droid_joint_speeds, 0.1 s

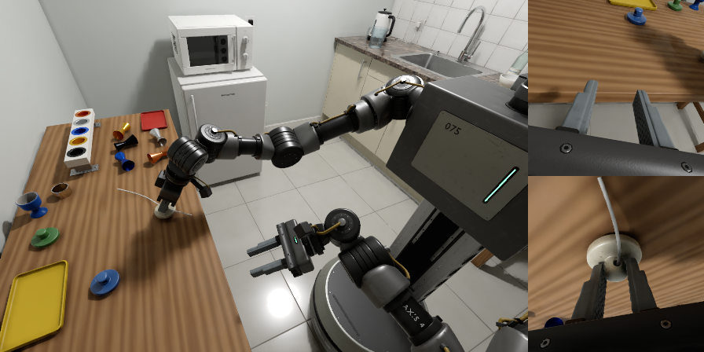R joints 62 12 -8 51 -40 -85 63, 787 -343 36, 42 -20 -89, 44 90 1, 23. L joints 62 10 -81 104 0 -81 -105, 623 -54 77, 89 -21 -41, -23 -97 0, 40. Torso joints 673. Camera 746 206 595, -34 -66 -67, -91 41 5

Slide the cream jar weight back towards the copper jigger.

[-0.02, 0.21, 0.11, -0.05, -0.13, 0.25, -0.29, 0.84, 0.00, 0.00, 0.00, 0.00, 0.00, 0.00, 0.00, 0.64, -0.001]
